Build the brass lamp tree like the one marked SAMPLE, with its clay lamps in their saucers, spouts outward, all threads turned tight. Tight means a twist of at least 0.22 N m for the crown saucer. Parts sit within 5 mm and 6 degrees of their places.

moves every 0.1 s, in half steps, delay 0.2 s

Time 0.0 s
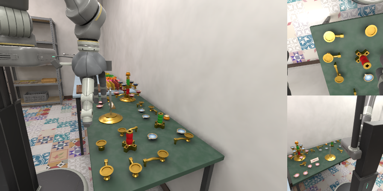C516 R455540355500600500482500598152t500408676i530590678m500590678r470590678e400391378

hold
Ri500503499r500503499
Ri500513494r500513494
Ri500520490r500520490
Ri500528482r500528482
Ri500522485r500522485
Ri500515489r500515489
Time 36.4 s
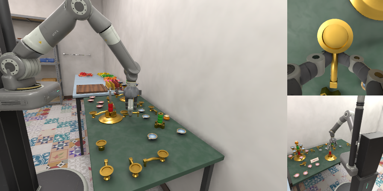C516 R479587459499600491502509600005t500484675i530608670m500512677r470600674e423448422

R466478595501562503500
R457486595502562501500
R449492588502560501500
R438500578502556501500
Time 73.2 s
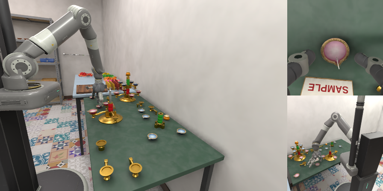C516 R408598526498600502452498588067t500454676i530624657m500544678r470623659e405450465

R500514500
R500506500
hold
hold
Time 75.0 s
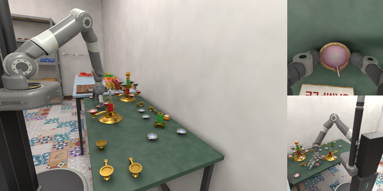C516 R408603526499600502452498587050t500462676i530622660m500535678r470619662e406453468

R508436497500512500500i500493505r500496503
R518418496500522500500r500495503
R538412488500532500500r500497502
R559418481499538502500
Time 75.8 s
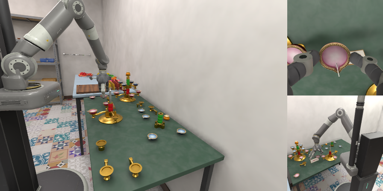C516 R421577522499600503481497598049t500462676i530606672m500535678r470608671e401439452

R608494447500556500500
R604500441500558500500r500498501
R597508432500558500500
R590512424500558500500
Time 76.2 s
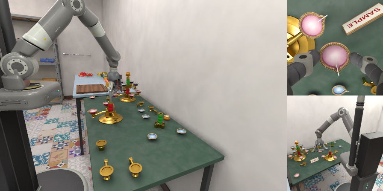C516 R444572512499600503523497597049t500462676i530603674m500534678r470605672e405439446

R574516416500556500500r500497501
R555516409500554500500
R531518399500550500500r500497501
R511516394498548499500r500496502
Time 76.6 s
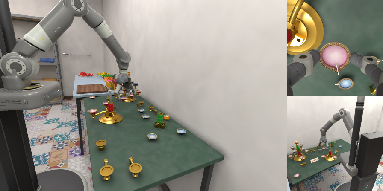C516 R464574496500600503562498578049t500462676i530603674m500534678r470603673e410441441

R487516388498548499500r500495502
R468518390500548500500
R458518396500542500500r500496501
R457518409500534500500
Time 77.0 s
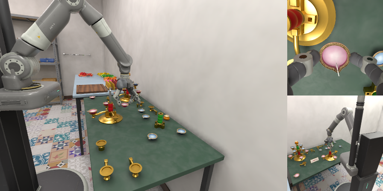C516 R467578473501600503587498549049t500462676i530603674m500534678r470598675e409438434

R463514432500524500500
R473510455499514502500
R487504478499506502500
hold
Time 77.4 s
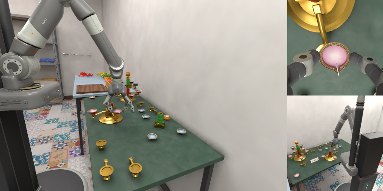C516 R458582453502600503597498524049t500462676i530603674m500534678r470594676e404433427

hold
hold
R500508500497498501500
R500516500
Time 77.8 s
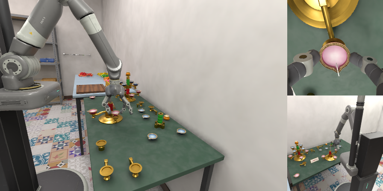C516 R456583450501600503598498521049t500462676i530603674m500534678r470594676e403433426

R500518500500498500500
R500514500
R498510499
R500508500
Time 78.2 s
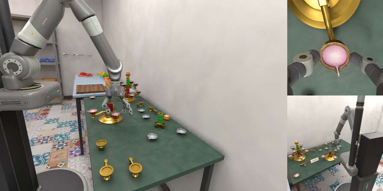C516 R456585450501600502597499522049t500462676i530603674m500534678r470594676e405434427

hold
hold
Rt500505499i500504497m500492498
Rt500502500i500502499m500497500
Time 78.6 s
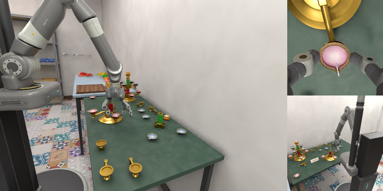C516 R456587450501600502597499522049t500462676i530603674m500534678r470594676e406435428

Rt500499500i500501500m500501500
Rt500498500m500502500
Rt500496500m500503500
Rt500495500i500499500m500504500
Rt500494500i500511493m500506500r500514493
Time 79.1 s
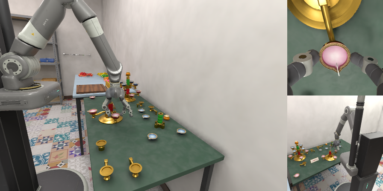C516 R456587450501600502597499522052t500461676i530602674m500536678r470594676e406435428

Rt500496500i500514491r500517491
Rt500498500i500514491m500503500r500521488
Ri500508494r500515490
Ri500506495r500512491
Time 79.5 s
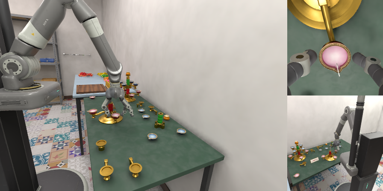C516 R456587450501600502597499522062t500456676i530610669m500541678r470604671e406435428

Ri500507494r500509493
Ri500505495
R500498500r500504497
R500492500i500505496
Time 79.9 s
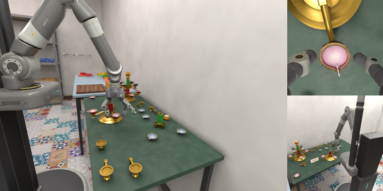C516 R456587450501600502597499522063t500456676i530619662m500542678r470621660e406435428

R500470500i500503497
R504450500500502500500
R531456500500508500500i500505496
R564472501500518500500i500508493e518510496
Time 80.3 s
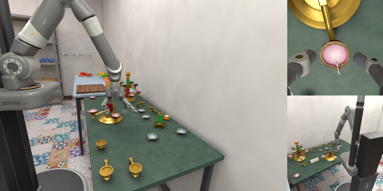C516 R456584450501600502597499522063t500456676i530620661m500542678r470625657e404433427

R594482505499530502500
R607482505497538501500i500504496
R611482507498542499500
R611484507499546497500
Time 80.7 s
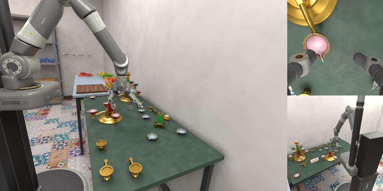C516 R469577451501600502600499509063t500456676i530624658m500542678r470625657e406434427

R612488505499548497500
R611492507499548497500
R611498507499546497500
R611502507499542497500
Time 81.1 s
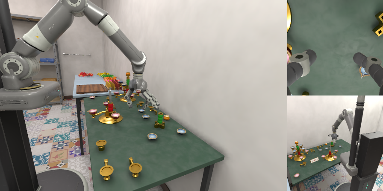C516 R493573452501600500597499474063t500456676i530624657m500542678r470625657e417444432

R604506508497536496500
R592510508497530496500
R569508510499520497500
R546506506502512496500
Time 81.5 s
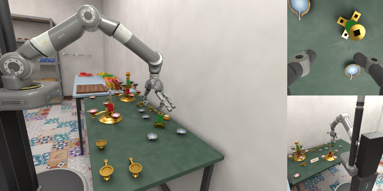C516 R517573453501600498583498445063t500456676i530625657m500542678r470625657e430460437

R524502501
hold
hold
R499500502498500499500
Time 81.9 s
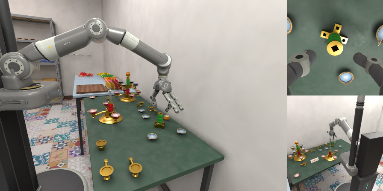C516 R528575455502600498577497436063t500456676i530625657m500542678r470625657e436470439

hold
R500500500
hold
hold
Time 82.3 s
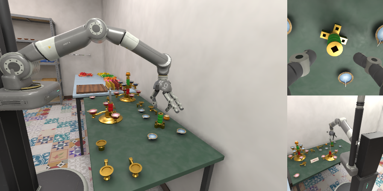C516 R528575455503600497577496436063t500456676i530625657m500542678r470625657e436470439

hold
R501498498
hold
hold
hold
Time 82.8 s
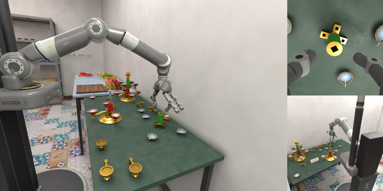C516 R528575455503600497577496436063t500456676i530625657m500542678r470625657e436470439

R499530502t500504500m500496500
R498558499t500505500m500495500
R500560500m500495500
R501544498t500501500m500499500
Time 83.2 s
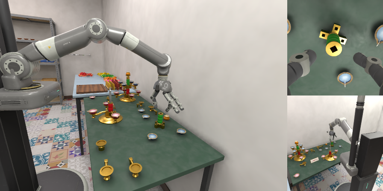C516 R528577455503600497577496436062t500456676i530625657m500542678r470625657e436471439

R500528500t500505499i500498502m500491498r500499501
R500518500t500503500i500501500m500498500r500500499
R500508500t500505500i500498502m500493499r500499501
Rt500501501i500500499m500502501r500500499
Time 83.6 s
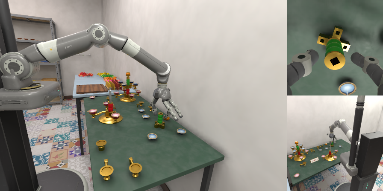C516 R528588455502600497577496436054t500460676i530624657m500537678r470625657e439476440

Rr500504497
Rt500499500i500504496r500503497
Rt500504500i500504496m500496500r500503497
Rt500512500m500488500
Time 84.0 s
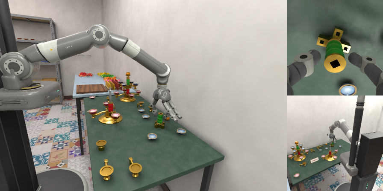C516 R528589455503600497577496436048t500463676i530620661m500534678r470622660e439477440

Rt500512500m500488500
Rt500512500m500489500
Rt500506498i500504496m500492497r500498502
Rt500512496i500501499m500481493r500493506
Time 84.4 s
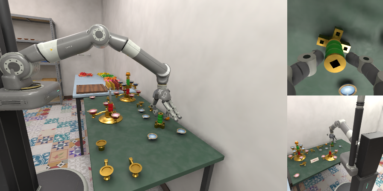C516 R528589455503600497577496436032t500470676i530620661m500526678r470625657e439477440

R501498498t500519492i500497502m500471487
R501480498t500519492i500495504m500471487r500492506
R496460500t500521492i500494504m500469487r500492506
R470440507500506500500i500497502m500469486r500492506
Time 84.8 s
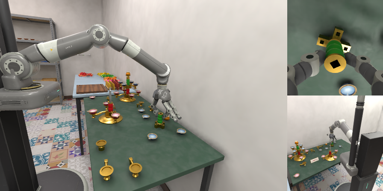C516 R528589455503600497577496436026t500473676i530617664m500523678r470620661e439477440

R437430513502514501500i500498501r500492505
R414420519502522501500i500501499r500492505
R404414521499526502500i500502499r500492505
R401414524499530502500r500492505
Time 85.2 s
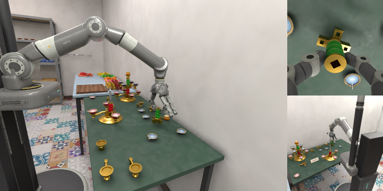C516 R522578456503600498573497432025t500474675i530606671m500523678r470611668e433465440

R401414524501532503500r500492505
R399414523501534503500
R400412521499536502500
R401412524498536504500
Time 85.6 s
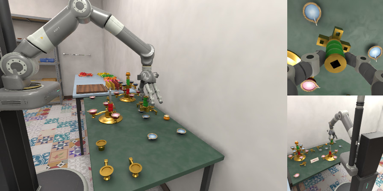C516 R501560461502600498557497418025t500474675i530606671m500523678r470601673e414444443

R401414526498534504500
R400416526499534502500
R399420527499534502500
R398430529499530502500
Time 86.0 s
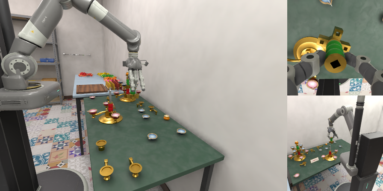C516 R479542466502600498533497406025t500474675i530607671m500523678r470598675e393430440

R402444529498526504500
R410468528498522504500
R421490527499516502500
R440504521499510502500
